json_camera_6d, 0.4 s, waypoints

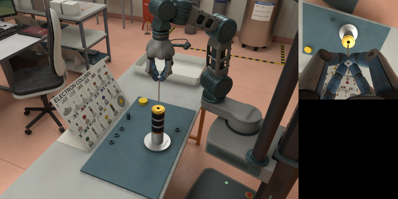R 40 -93 969, 0 80 60, -80 35 -48, 12, tips 0 -16 157, 16 0 157, 0 16 157, -15 0 157. Camera 890, 0 -80 -59
{"arm": {"position": [0.040, -0.093, 0.969], "rotation": [0.596, 0.479, -0.644, -0.803, 0.353, -0.481], "gripper": 0.012, "thumb": [0.000, -0.016, 0.157], "index": [0.016, 0.000, 0.157], "middle": [0.000, 0.016, 0.157], "ring": [-0.015, 0.000, 0.157]}}

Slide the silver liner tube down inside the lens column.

{"arm": {"position": [0.039, -0.022, 1.019], "rotation": [0.596, 0.479, -0.645, -0.803, 0.353, -0.481], "gripper": 0.000, "thumb": [0.000, -0.006, 0.152], "index": [0.002, 0.000, 0.149], "middle": [0.000, 0.001, 0.149], "ring": [-0.001, 0.000, 0.150]}}
